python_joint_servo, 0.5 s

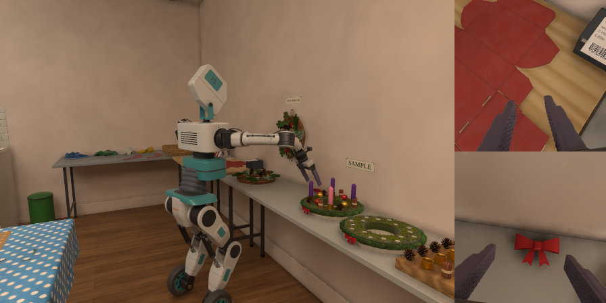R joints 95 69 -109 97 -116 57 -123, 564 -452 80, 47 -17 -87, -33 -94 0, 105. L joints 108 59 -113 90 -107 67 -118, 606 430 166, 45 22 -87, 44 -90 0, 44. Torso joints 293. Base. Camera -1019 -1414 535, 66 74 -14, 75 -67 -2
right.servo_j([1.659, 1.211, -1.911, 1.693, -2.019, 0.989, -2.142])
right.gripper.move(0.105)
left.servo_j([1.887, 1.033, -1.971, 1.570, -1.866, 1.164, -2.068])
left.gripper.move(0.044)
torso.move(0.293)
base.move(0.000, 0.000, 0.000)

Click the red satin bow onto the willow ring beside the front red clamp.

right.servo_j([1.599, 1.179, -1.919, 1.573, -1.990, 0.878, -2.238])
right.gripper.move(0.101)
left.servo_j([1.886, 1.033, -1.971, 1.569, -1.866, 1.163, -2.068])
